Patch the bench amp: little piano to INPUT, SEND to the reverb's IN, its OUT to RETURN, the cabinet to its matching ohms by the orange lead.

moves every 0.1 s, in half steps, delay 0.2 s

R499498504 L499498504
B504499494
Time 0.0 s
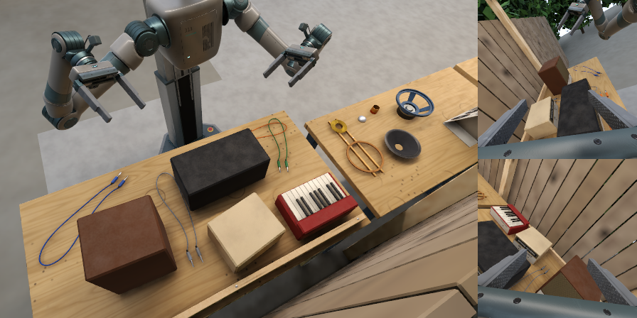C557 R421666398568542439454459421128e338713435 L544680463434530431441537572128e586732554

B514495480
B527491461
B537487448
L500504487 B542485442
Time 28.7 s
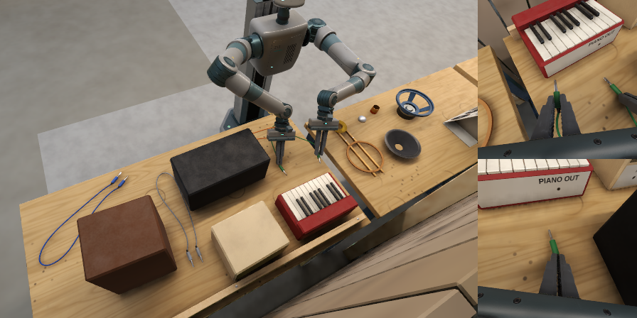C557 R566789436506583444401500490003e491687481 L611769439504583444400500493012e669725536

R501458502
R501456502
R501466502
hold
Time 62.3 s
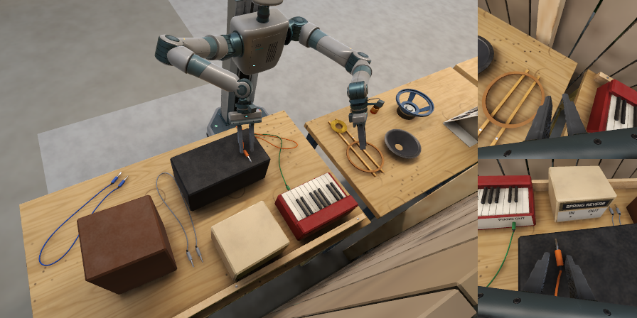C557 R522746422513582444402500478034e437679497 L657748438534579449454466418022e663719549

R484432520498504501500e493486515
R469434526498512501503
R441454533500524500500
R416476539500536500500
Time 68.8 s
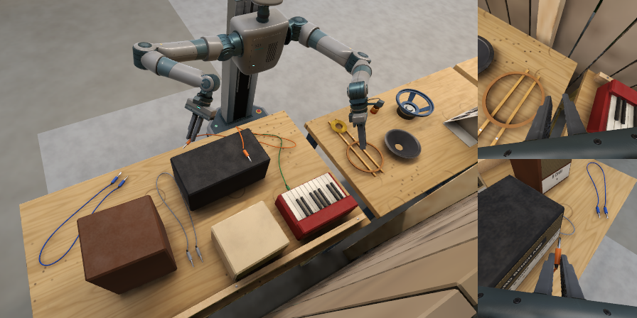C557 R459747439470582451415500552012e407697516 L657748438534579449454466418022e663719549

R606466447498458501500
R614484444498454501500
R616496443497452499500
R616498443499452498500
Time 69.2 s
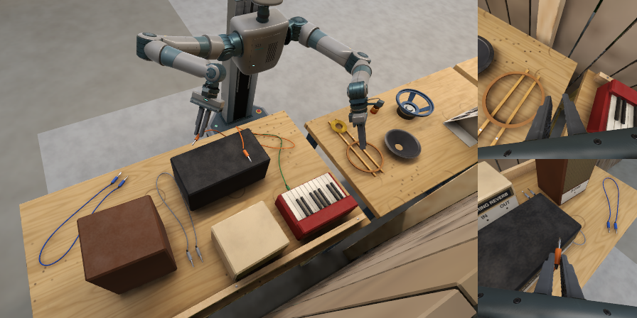C557 R474736432480582446406499535012e416685511 L657748438534579449454466418022e662719549

R614498444499452498500
R610498445499454498500e555488458
R592504454497462499500
R570512463497470499500
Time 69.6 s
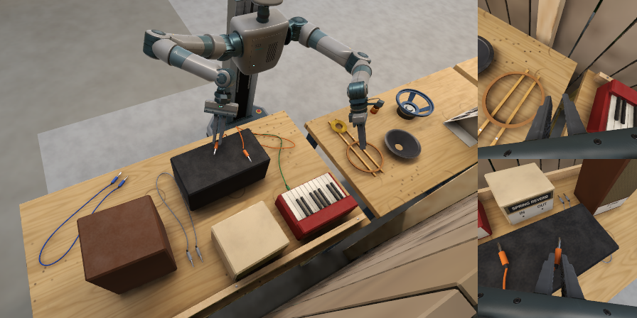C557 R494736421495582443400499507012e426679505 L657748438534579449454466418022e662719549

R540526476
R518538485
R506544492
R502540493
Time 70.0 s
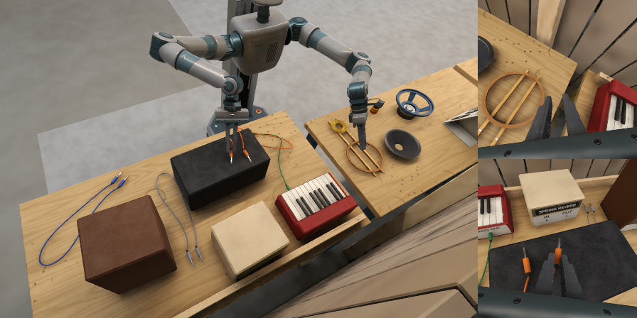C557 R505739415505582443400500491012e431680501 L657748438534579449454466418022e662719549

R501526497
R500510500500500500521
hold
hold
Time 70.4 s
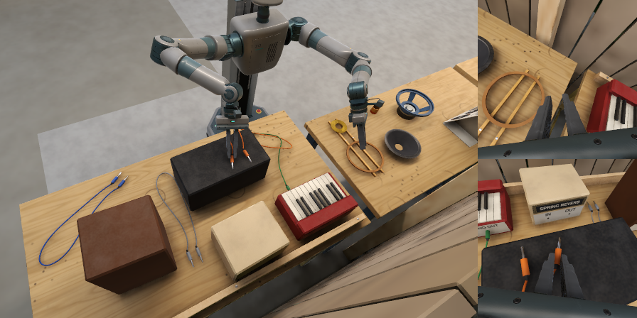C557 R506746413505582443400500491012e431682499 L657748438534579449454466418022e663719549

hold
hold
hold
hold
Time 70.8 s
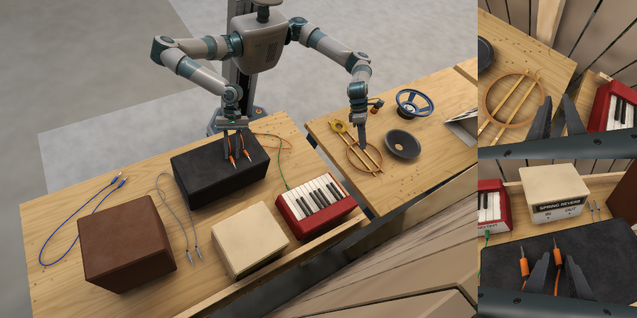C557 R506746413505582443400500491033e431682499 L657748438534579449454466418022e663719549

hold
R501498504
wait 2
R500464513
R498432526500498500500
R498398543497492499500e482480527
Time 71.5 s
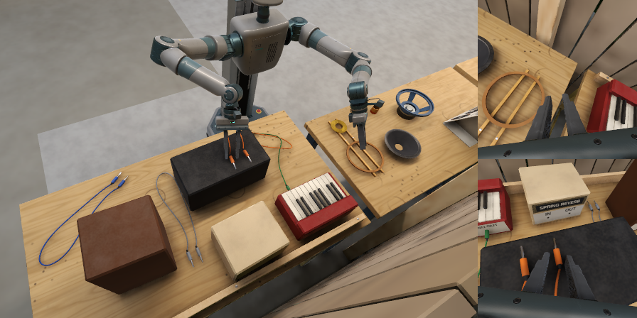C557 R506746413505582443400500491033e431682500 L657748438534579449454466418022e663719549

R497388558500486500500e471482533
R493384566500480500500e468486536
R494388568500478500500e471484538
R496404563500480500500e478486533
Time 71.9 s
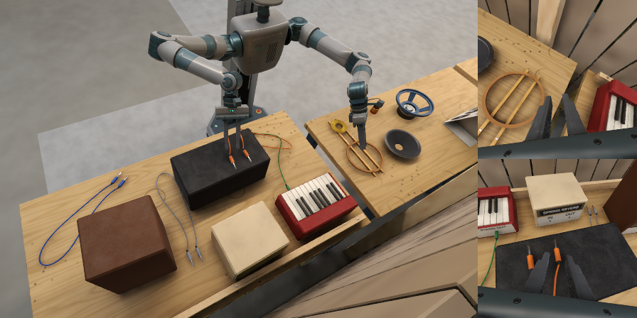C557 R505729421509582443401500485033e426678506 L657748438534579449454466418022e663719549

R499424551500484500500e487488524
R498454532
hold
hold
